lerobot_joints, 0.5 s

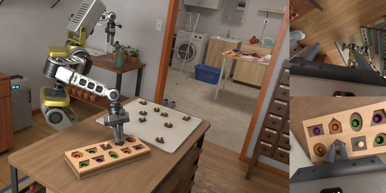R joints 74 130 -92 108 -104 60 57, 150 -665 57, 12 -36 -93, -95 -30 0, 14. L joints -11 121 24 89 120 -100 11, 377 437 288, 0 0 -100, 0 -100 0, 110. Torso joints 330. Base. Camera -206 -1641 690, 39 84 -36, 92 -37 13
{"right_j1.pos": 74.2, "right_j2.pos": 130.2, "right_j3.pos": -92.2, "right_j4.pos": 107.9, "right_j5.pos": -103.7, "right_j6.pos": 59.7, "right_j7.pos": 57.1, "right_grip.pos": 13, "left_j1.pos": -10.8, "left_j2.pos": 120.6, "left_j3.pos": 23.8, "left_j4.pos": 88.9, "left_j5.pos": 120.3, "left_j6.pos": -100.4, "left_j7.pos": 11.1, "left_grip.pos": 100, "t1.pos": 329.8, "forward.pos": 0.0, "left.pos": 0.0, "turn_left.pos": 0.0}

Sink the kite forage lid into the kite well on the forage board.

{"right_j1.pos": 74.1, "right_j2.pos": 129.8, "right_j3.pos": -92.9, "right_j4.pos": 107.4, "right_j5.pos": -103.6, "right_j6.pos": 59.2, "right_j7.pos": 57.1, "right_grip.pos": 27, "left_j1.pos": -10.8, "left_j2.pos": 120.6, "left_j3.pos": 23.9, "left_j4.pos": 88.9, "left_j5.pos": 120.3, "left_j6.pos": -100.4, "left_j7.pos": 11.1, "left_grip.pos": 100, "t1.pos": 329.7, "forward.pos": 0.0, "left.pos": 0.0, "turn_left.pos": 0.0}
